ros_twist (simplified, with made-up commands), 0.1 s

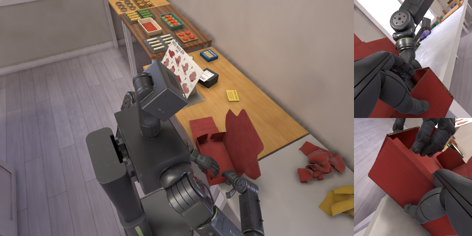R 371 -119 841, 2 11 -99, 14 98 11, 3, tips 13 33 103, 16 49 104, 4 48 105, -11 48 101, -23 49 91. L 303 -68 900, 30 -40 -87, -51 70 -50, 50, tips 13 -9 105, 17 -71 106, 4 -71 105, -10 -72 103, -23 -73 92. Base. Camera -66 -405 1884, 30 57 -77, 89 -46 1

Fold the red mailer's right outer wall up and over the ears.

right_twist: {linear: {x: 0.000, y: 0.000, z: 0.000}, angular: {x: 0.00, y: 0.00, z: 0.00}}
right_gripper: {position: 0.000}
right_thumb: {thumb_x: -0.002, thumb_y: -0.010, thumb_z: 0.002}
right_index: {index_x: 0.000, index_y: -0.009, index_z: -0.014}
right_middle: {middle_x: 0.000, middle_y: -0.004, middle_z: -0.012}
right_ring: {ring_x: 0.000, ring_y: 0.000, ring_z: 0.000}
right_little: {little_x: 0.000, little_y: 0.000, little_z: 0.000}
left_twist: {linear: {x: -0.002, y: -0.001, z: -0.004}, angular: {x: 0.00, y: 0.00, z: 0.00}}
left_gripper: {position: 0.050}
left_thumb: {thumb_x: 0.000, thumb_y: 0.000, thumb_z: 0.000}
left_index: {index_x: 0.000, index_y: 0.000, index_z: 0.000}
left_middle: {middle_x: 0.000, middle_y: 0.000, middle_z: 0.000}
left_ring: {ring_x: 0.000, ring_y: 0.000, ring_z: 0.000}
left_little: {little_x: 0.000, little_y: 0.000, little_z: 0.000}
cmd_vel: {linear: {x: 0.000, y: 0.000}, angular: {z: 0.00}}
